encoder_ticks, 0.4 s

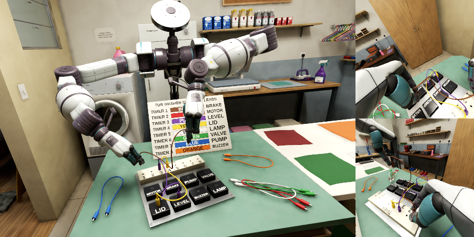R joints 100 58 -99 88 126 -39 -11, 739 -235 107, -27 47 -84, 87 49 -1, 0, tips 23 43 153, 26 69 155, 8 56 79. L joints 120 29 -108 99 61 -58 83, 790 -27 217, 1 -14 -99, -100 3 -1, 0, tips 22 -45 153, 25 -72 155, 9 -55 78. Torso joints 511. Base. Camera 1442 -127 536, -93 8 -35, 11 99 -7
3187,2707,918,3054,3484,1609,1923,0,23,43,153,26,69,155,8,56,79,3413,2376,815,3171,2744,1389,2997,0,22,-45,153,25,-72,155,9,-55,78,511,0,0,2048

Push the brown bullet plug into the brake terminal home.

3158,2699,921,3039,3488,1625,1898,0,26,64,146,28,48,147,8,56,78,3406,2361,824,3161,2736,1364,3008,0,26,-65,146,28,-52,147,9,-55,78,511,0,0,2048
